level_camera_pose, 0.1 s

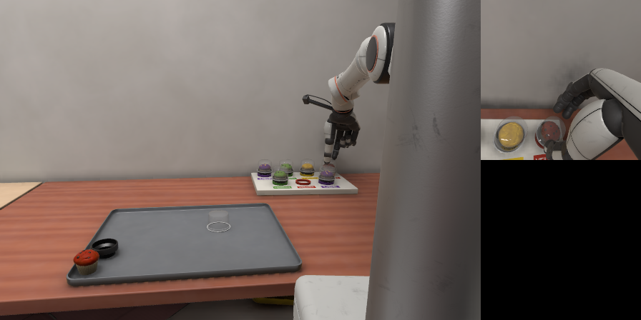R 325 252 1167, -10 99 11, 43 -6 90, 53, tips 22 29 176, 34 104 178, 9 104 178, -14 57 94, -30 56 85. Base. Camera 1143, 0 22 97, 100 0 0
R581563542490599511543494590053t500500500i500500500m500500500r500500500l500500500 B500500500

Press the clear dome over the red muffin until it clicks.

R581567542490599511543494590053r500500501
